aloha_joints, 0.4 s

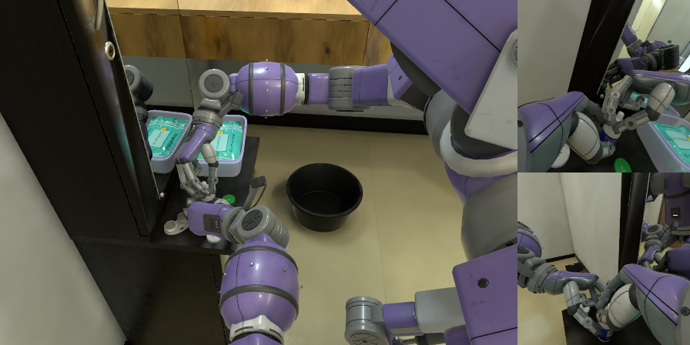R joints 67 52 -25 81 108 -77 -31, 508 -247 70, -37 46 -81, 71 70 7, 0, tips 14 39 123, 22 50 122, 7 58 125, -11 43 56. L joints 84 4 -88 89 -12 -54 138, 508 -243 33, 17 -80 -57, -98 -20 0, 23, tips 17 -29 124, 24 -69 126, 5 -65 125, -10 -43 56. Torso joints 202. Camera 314 318 661, 11 -73 -68, -99 -13 -2
[1.469, 0.068, -1.542, 1.561, -0.218, -0.944, 2.412, 0.24, 0.017, -0.029, 0.124, 0.024, -0.069, 0.126, 0.005, -0.065, 0.125, -0.010, -0.043, 0.056, 1.172, 0.908, -0.442, 1.405, 1.877, -1.351, -0.546, 0.00, 0.014, 0.039, 0.123, 0.022, 0.050, 0.122, 0.007, 0.058, 0.125, -0.011, 0.043, 0.056, 0.202]

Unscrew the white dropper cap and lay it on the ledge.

[1.465, 0.072, -1.544, 1.564, -0.225, -0.941, 2.414, 0.09, 0.010, -0.046, 0.118, 0.023, -0.055, 0.122, 0.006, -0.058, 0.122, -0.010, -0.042, 0.057, 1.163, 0.914, -0.438, 1.415, 1.870, -1.333, -0.538, 0.07, 0.014, 0.036, 0.122, 0.023, 0.053, 0.122, 0.007, 0.063, 0.125, -0.011, 0.043, 0.055, 0.202]
